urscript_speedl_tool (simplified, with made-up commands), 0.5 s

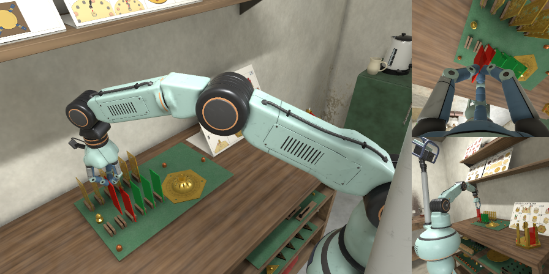R -314 575 620, -5 100 7, 77 -1 64, 0, tips 0 -9 146, 5 4 145, -5 4 145. Base. Camera 1587, -3 57 82, 100 5 0

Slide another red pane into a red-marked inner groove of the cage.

speedl(in_tool([-0.017, 0.127, -0.178, -0.02, -0.03, 0.49]), a=5)
rq_move(223)
set_thumb([0.000, 0.000, 0.000])
set_index([0.000, 0.000, 0.000])
set_middle([0.000, 0.000, 0.000])
set_base([0.000, 0.000, 0.000])
